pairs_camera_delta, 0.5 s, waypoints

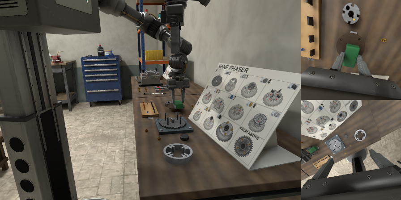R 82 -164 610, 3 96 27, -19 28 -94, 110. L 148 5 1023, 3 96 27, 99 -6 10, 39. Base. Camera 352, -3 -96 -27

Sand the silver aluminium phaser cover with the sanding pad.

R: position x=+2 y=+1 z=+1 rotation rx=+0.0 ry=+0.0 rz=+0.1 | L: position x=-14 y=-3 z=+36 rotation rx=+0.6 ry=+0.2 rz=+0.0 grip=-10 | base forward=+0 left=+0 turn_left=+0.0
